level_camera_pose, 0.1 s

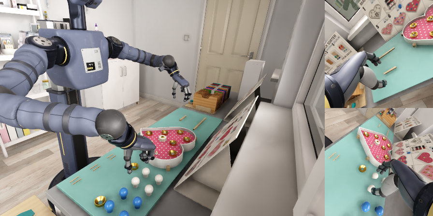R -58 404 475, 1 100 0, 61 -1 79, 54, tips 15 12 125, 24 81 125, 6 81 126, -10 40 66, -21 39 59. L 123 346 994, 0 100 0, -84 0 54, 56, tips 15 -11 124, 24 -82 126, 6 -82 125, -10 -40 66, -22 -39 59. Base. Camera 489, 2 39 92, 100 -6 0
R485601369501600500561499579054t500500500i500500500m500500500r500500500l500500500 L531587499500600500416500554056t500500500i500500500m500500500r500500500l500500500 B500500500

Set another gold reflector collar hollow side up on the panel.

R476601360500600501564500577055l500500499 Li501500500m500501500l501500500
